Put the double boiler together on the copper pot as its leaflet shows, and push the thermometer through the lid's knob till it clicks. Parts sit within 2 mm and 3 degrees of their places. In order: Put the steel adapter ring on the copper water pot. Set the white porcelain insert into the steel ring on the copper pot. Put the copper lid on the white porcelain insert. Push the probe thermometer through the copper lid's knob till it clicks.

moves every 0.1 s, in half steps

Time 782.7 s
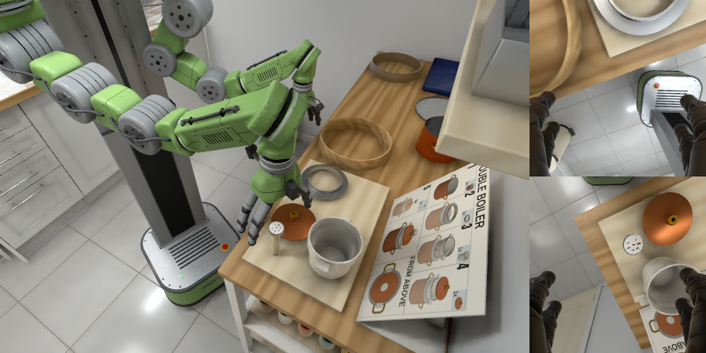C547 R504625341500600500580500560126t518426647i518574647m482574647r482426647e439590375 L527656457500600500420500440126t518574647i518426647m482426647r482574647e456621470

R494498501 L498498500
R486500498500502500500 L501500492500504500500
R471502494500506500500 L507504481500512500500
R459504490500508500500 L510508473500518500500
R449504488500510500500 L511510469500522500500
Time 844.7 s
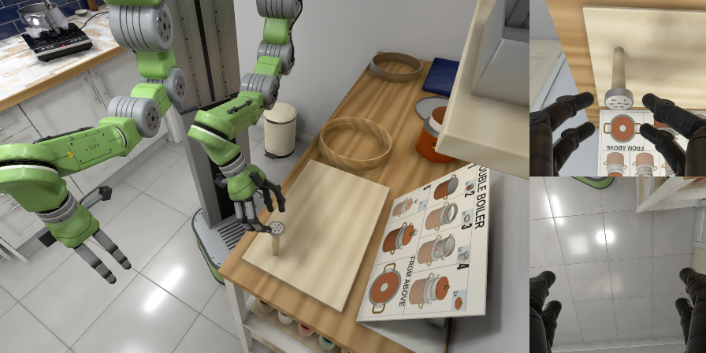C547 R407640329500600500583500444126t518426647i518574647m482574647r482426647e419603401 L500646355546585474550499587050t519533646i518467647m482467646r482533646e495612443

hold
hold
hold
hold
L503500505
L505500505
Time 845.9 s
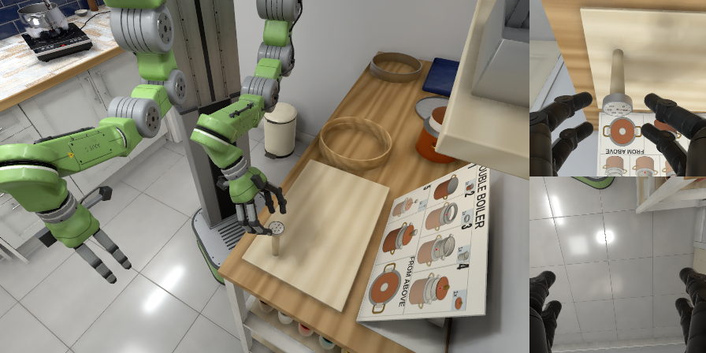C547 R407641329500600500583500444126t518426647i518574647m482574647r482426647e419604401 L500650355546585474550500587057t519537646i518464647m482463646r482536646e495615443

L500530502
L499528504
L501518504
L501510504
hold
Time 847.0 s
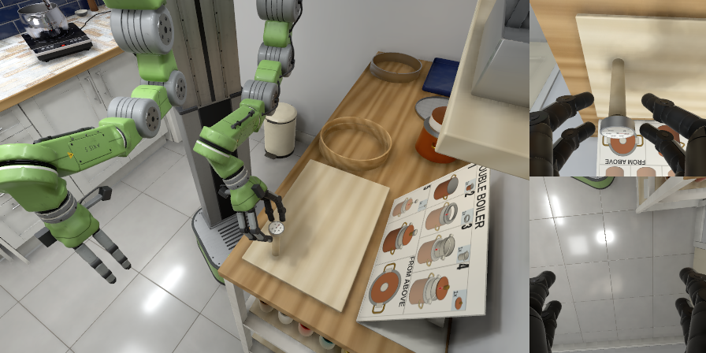C547 R407640329500600500583500444126t518426647i518574647m482574647r482426647e419603401 L500656355546585474550500587046t519530647i518469647m482469647r482531646e495618444

Lt500496500i500504500m500504500r500496500
Lt500491498i500513497m500513497r500487497
Lt500482493i500527489m500528489r500472489
Lt500471486i500541478m500543478r500458478
Li500532481m500543477r500458477
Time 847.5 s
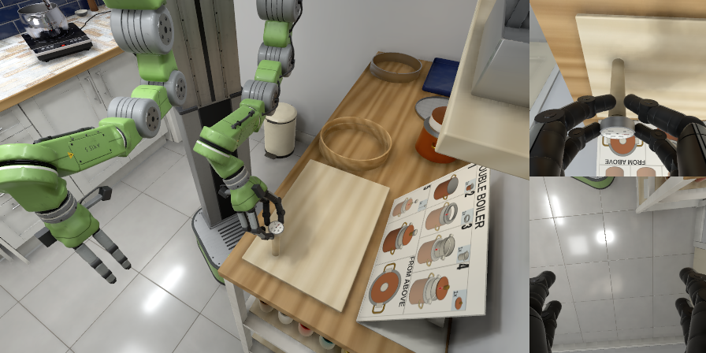C547 R407640329500600500583500444126t518426647i518574647m482574647r482426647e419603401 L501656355546585474550500587000t519509640i518497638m482475646r482525646e495618444

L500496502t500492497i500511495m500536483r500464483
L500484502t500513507i500481510m500504501r500495501
L499470504
L501452504m500505501r500493501
L501440504m500507500r500492500
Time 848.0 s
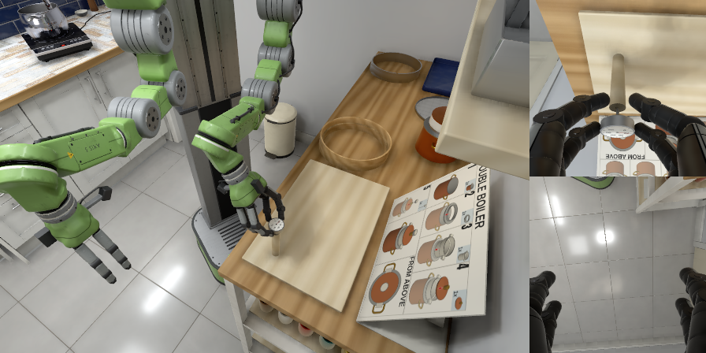C547 R407640329500600500583500444126t518426647i518574647m482574647r482426647e419603401 L500651355546585474550500586022t519520647i518482646m482474648r482526648e495616444

L502426502m500508499r500491499
L500418502m500510498r500490498
L500420502r500489498
L500428502m500511497r500488497
L501442504m500512497
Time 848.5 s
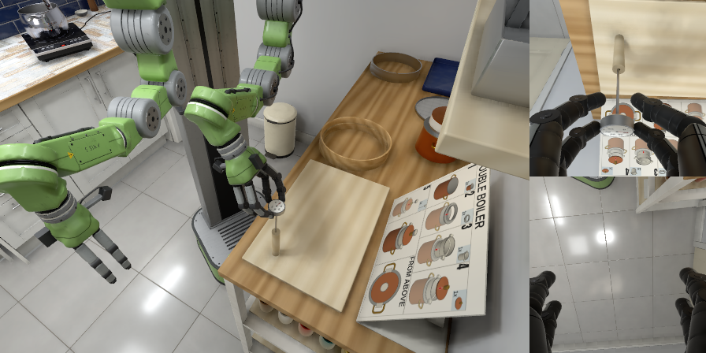C547 R407640329500600500583500444126t518426647i518574647m482574647r482426647e419603401 L500632355546585473550500586026t519521647i518479647m482474648r482525649e494606441

L501454504m500513496r500487496
L501474504m500514496
Lm500515495r500486495
Lm500515495r500485495
Lm500516494r500484494
L503498505m500517494r500483494
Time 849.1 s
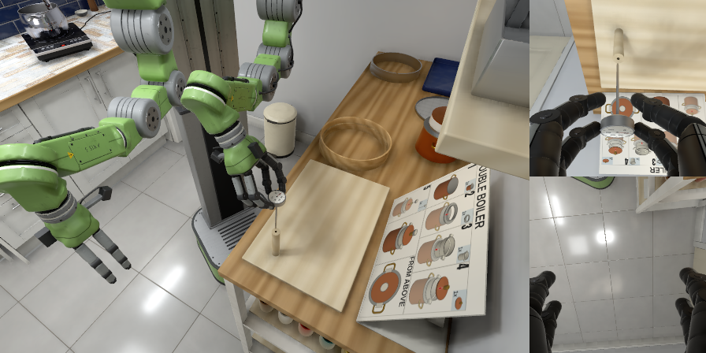C547 R407640329500600500583500444126t518426647i518574647m482574647r482426647e419603401 L500626355546585474550500587026t519521647i518479647m482475647r482525648e494602440

L521496511r500482494
L540494520m500518494r500482494
L555496526m500519494r500481494e527508520
L563494527r500480493e529506522
L568494530m500520494r500479493e531508523
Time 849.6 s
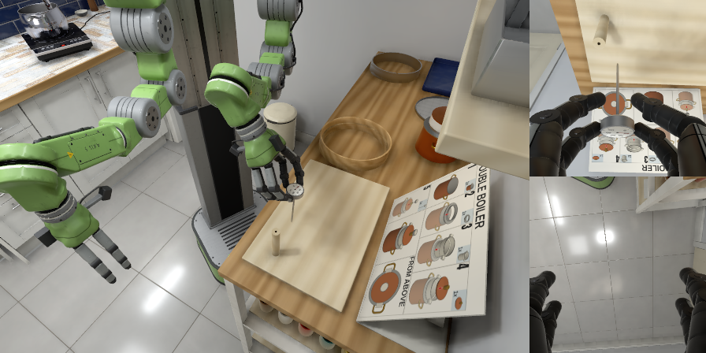C547 R408640329500600500583500444126t518426647i518574647m482574647r482426647e419603401 L512625360545585473550500586026t519521647i518479647m482475647r482525647e499604444

L572492533m500521493r500479492e531510523
L578492534r500478492e533510525
L584492537m500522493r500477492e532510527
L589492541m500523492r500477492e534510529
L593490544r500476491
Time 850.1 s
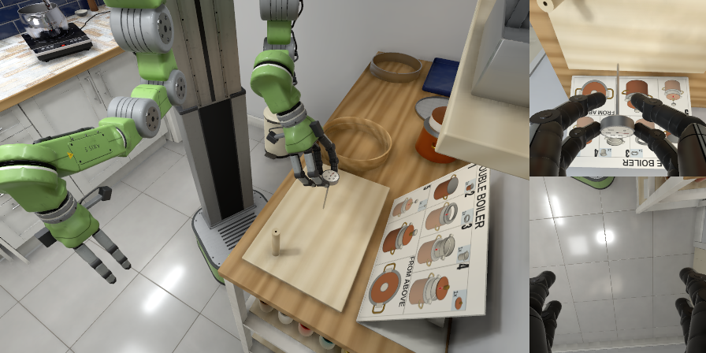C547 R407640329500600500583500444126t518426647i518574647m482574647r482426647e419603401 L534623369545585473550500586026t519521647i518479647m482475647r482525647e508607452

L596488548m500524492
L599486553500500498500m500525491r500475491e532514527
Re500500498 L599486557e533520523
L598484559m500526491r500474490
L598484561m500527490r500473490
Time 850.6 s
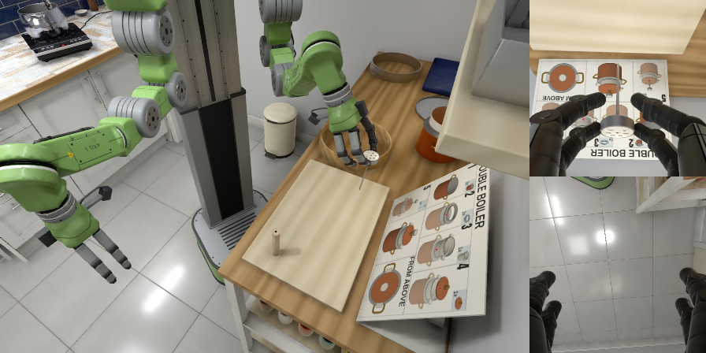C547 R408640329500600500583500444126t518426647i518574647m482574647r482426647e419603401 L559620382545585473551500586026t519521647i518479647m482475647r482525647e516612460

L598484563
L598484563502498498500m500528490r500472489
L598482563r500471489
L598484563m500529489
L598484565501500496500m500530489r500470488
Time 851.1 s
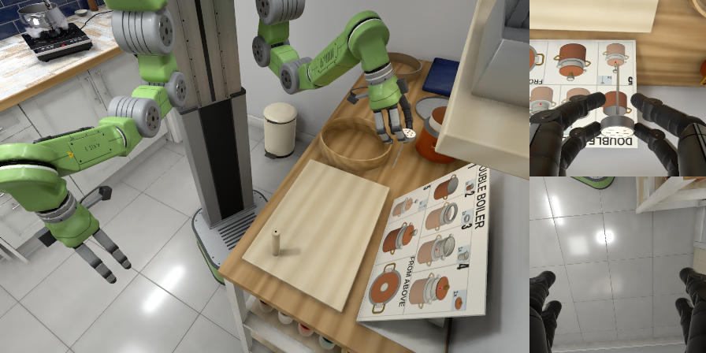C547 R408640329500600500583500444126t518426647i518574647m482574647r482426647e419603401 L585616398546585474550500586026t519521647i518479647m482475647r482525647e525612465

L595484567m500530488r500469488
L591484568m500531488r500469487
L589484570r500468487
L587482571m500532488
L582484573m500532487r500467486
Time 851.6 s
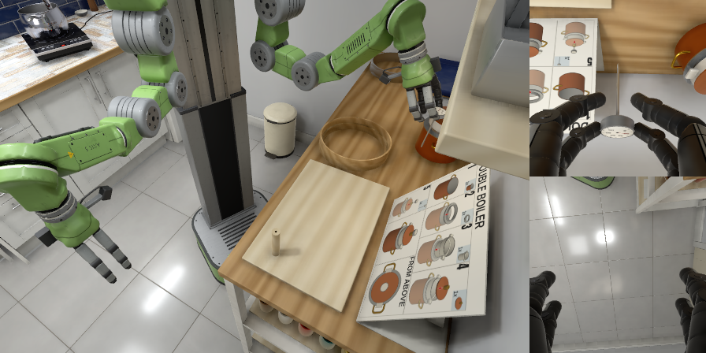C547 R408640329500600500583500444126t518426647i518574647m482574647r482426647e419603401 L609612415547584474551499586026t519521647i518479647m482475647r482525647e535610469

L580484572m500533487
L578486572m500533486r500466486
L576486572m500534486r500465485
L572488571
L569490569m500535485r500464485
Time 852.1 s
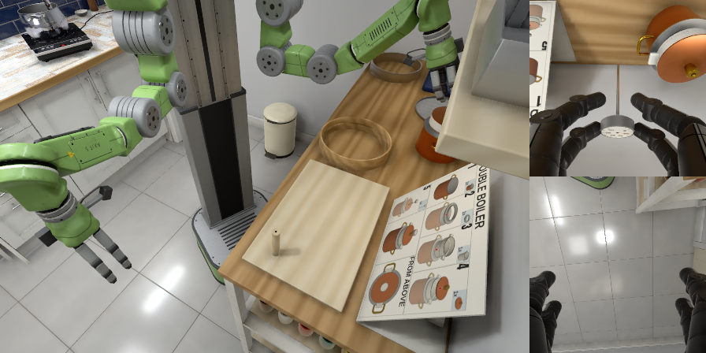C547 R408640329500600500583500444126t518426647i518574647m482574647r482426647e419603401 L629609433546585474551499586026t519521647i518479647m482476647r482525647e546607474

L565492568r500464484
L559494565m500536484r500463484
L553498562r500463483
L550500560m500537484r500462483
L544498555m500537483
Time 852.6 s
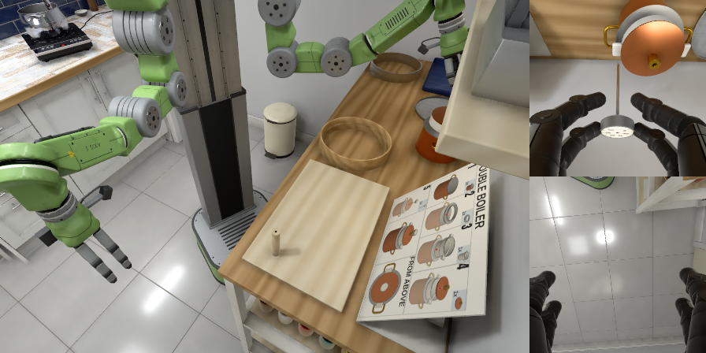C547 R408640329500600500583500444126t518426647i518574647m482574647r482426647e419603401 L644608449546585474551499586026t519521647i518479647m482475647r482524647e556604479

L539498550m500538483
L534500543m500538482r500462482
L529498539
L526498532
L520498527
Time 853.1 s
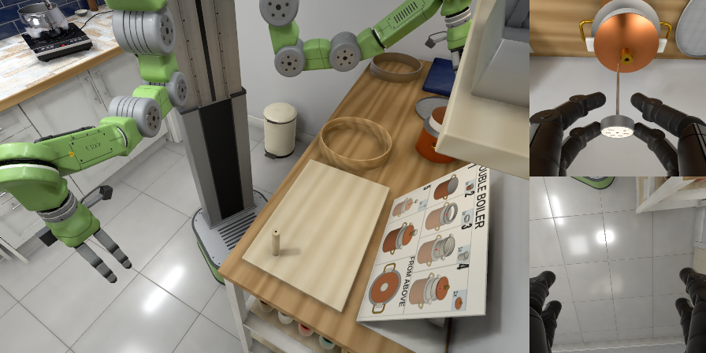C547 R408640329500600500583500444126t518426647i518574647m482574647r482426647e419603401 L653608459547584474551499586026t519521647i518479647m482476647r482524647e562602484

L515498522
L512500518
hold
L499498504m500539481r500461481
hold
hold
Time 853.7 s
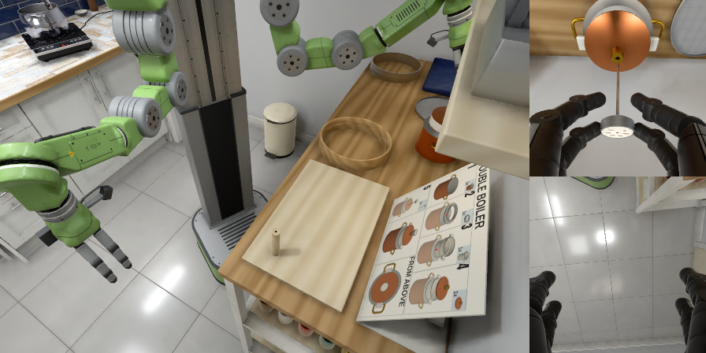C547 R408640329500600500583500444126t518426647i518574647m482574647r482426647e419603401 L655609462547584474551499586026t519521647i518479647m482476647r482524647e564601485

hold
hold
L496496499
L494496499
hold
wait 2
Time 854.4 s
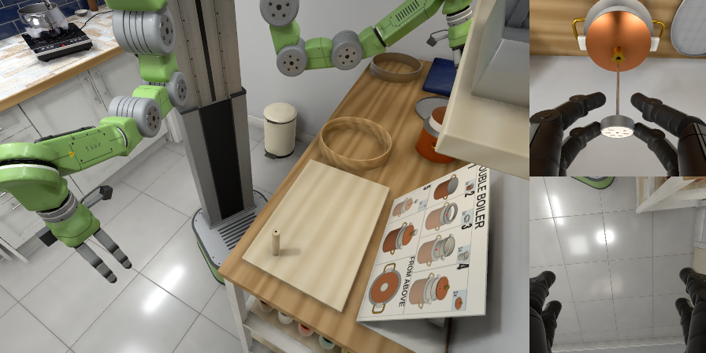C547 R408640329500600500583500444126t518426647i518574647m482574647r482426647e419603401 L654608461547584474550499586026t519521647i518479647m482476647r482524647e563601485

L498504502500494500500
L496510501498490500500
L496512501498490500500
L496510501500492500500
L496510501
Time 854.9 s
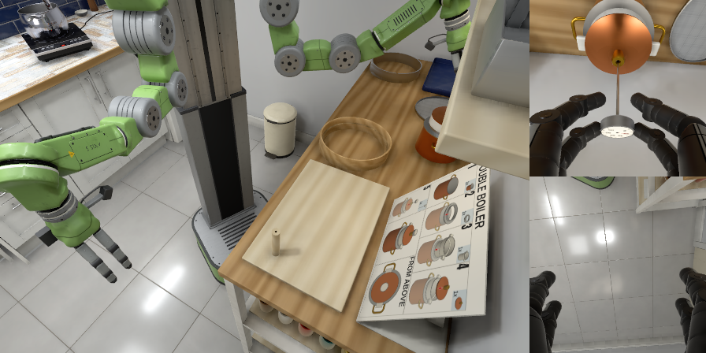C547 R408640329500600500583500444126t518426647i518574647m482574647r482426647e419603401 L654611461549584477544499590026t519521647i518479647m482476647r482524647e562603484

L498512502
L498512502
L498512502
hold
hold
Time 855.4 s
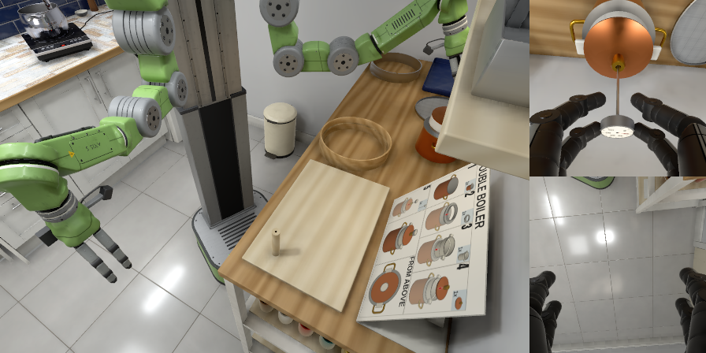C547 R408640329500600500583500444126t518426647i518574647m482574647r482426647e419603401 L654614461549584477544499590026t519521647i518479647m482476647r482524647e561606484

hold
L498516502
L500536502
L500552502
L500558502
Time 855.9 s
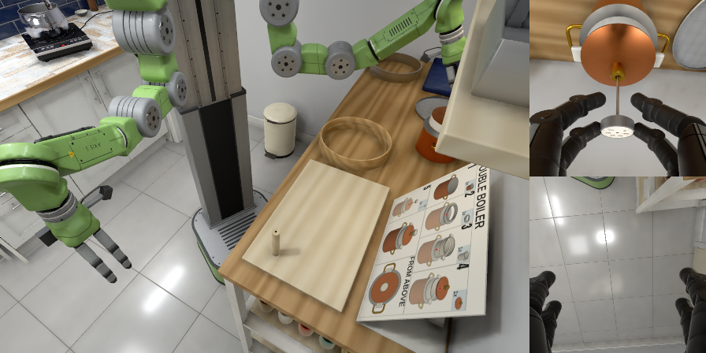C547 R408640329500600500583500444126t518426647i518574647m482574647r482426647e419603401 L654622461548584477544499590026t519521647i518479647m482476647r482524647e560609485

L498562502
L498556502
L498550502
L498540502
L498534502
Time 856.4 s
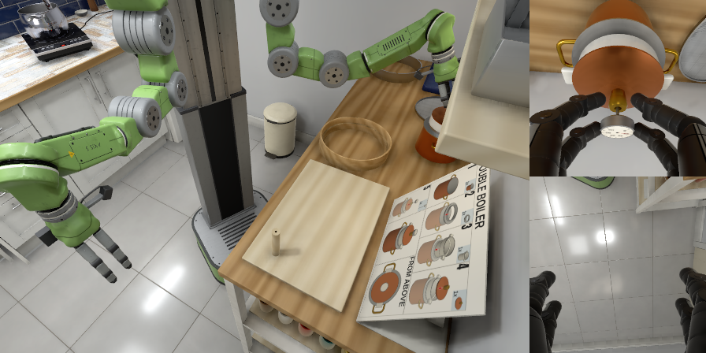C547 R408640329500600500583500444126t518426647i518574647m482574647r482426647e419603401 L654636461548584477544499590026t519521647i518479647m482476647r482524647e556617485

L498526502
L498522502
L498516502
L498510502
hold
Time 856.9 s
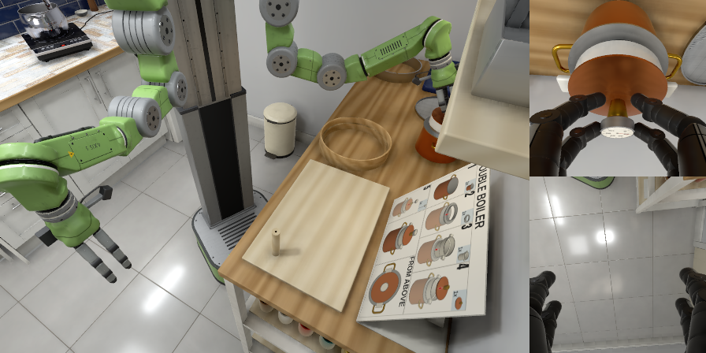C547 R408640329500600500583500444126t518426647i518574647m482574647r482426647e419603401 L654639461549584477544499590026t519521647i518479647m482476647r482525647e554619485

L498502502500500502500
L498496502
L495492503
L495490503
L496490501
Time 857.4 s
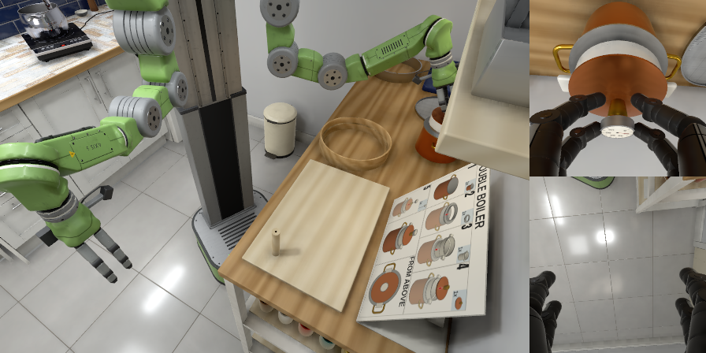C547 R408640329500600500583500444126t518426647i518574647m482574647r482426647e419603401 L654639462548584477544499590026t519521647i518479647m482476647r482525647e555619485

hold
hold
hold
L502496502500500502500
L502496502501500504500
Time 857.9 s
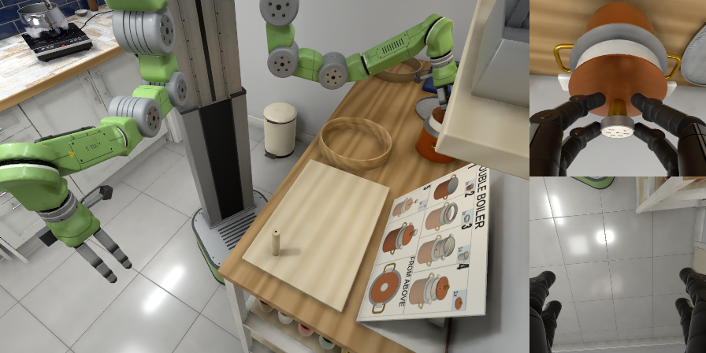C547 R408640329500600500583500444126t518426647i518574647m482574647r482426647e419603401 L655638462547585477544500590026t519521647i518479647m482476647r482525647e555618485

L500500502
L498504502
hold
L498498502
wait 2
Lt500506500i500494500m500533484r500466484
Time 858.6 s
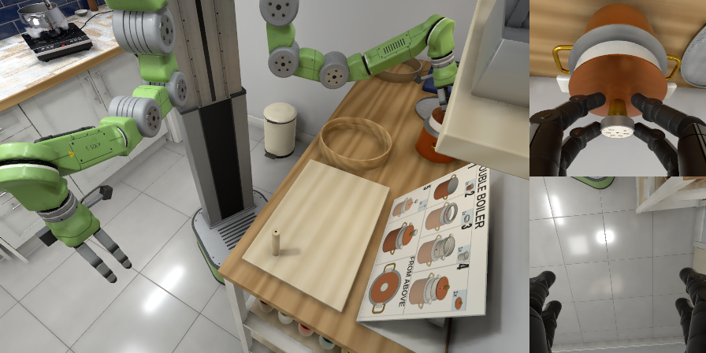C547 R408640329500600500583500444126t518426647i518574647m482574647r482426647e419603401 L655639462547586477544500590026t519521647i518479647m482476647r482525647e556618485

L498496502t500511500i500488500m500528486r500472486
Lt500516500i500484500m500521489r500479489
Lt500517500i500482500m500513492r500487492
Lt500517500i500482500m500505496r500494496
L498492502m500501498r500498498
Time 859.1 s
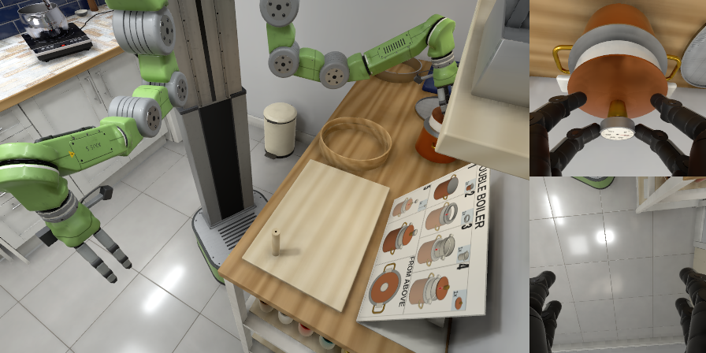C547 R408640329500600500583500444126t518426647i518574647m482574647r482426647e419603401 L655639462546586477544500590072t519544647i518456647m482474644r482526644e556618485

L493474503m500497499r500502499
L487454506m500494500r500506500
L478436513m500488502r500512502
L469430518m500482503r500518503
L462432523m500484503r500516503
